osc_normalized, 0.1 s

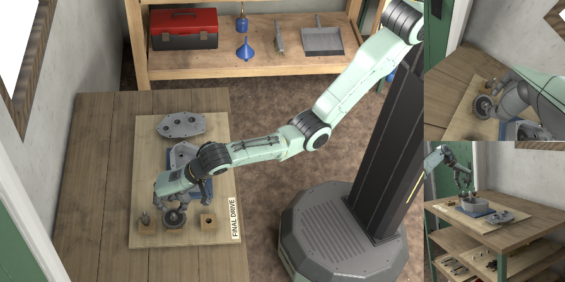R 810 59 115, 0 0 -100, 87 -49 0, 16, tips 19 32 149, 21 81 150, 8 53 90, -14 49 80. Camera 1005 838 1371, -24 -59 -77, -93 38 0

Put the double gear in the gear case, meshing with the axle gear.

[0.001, 0.001, -0.030, 0.000, 0.000, 0.000, 0.75, 0.001, 0.012, 0.000, 0.000, 0.000, 0.000, 0.000, 0.000, 0.000, 0.000, 0.000, 0.000]
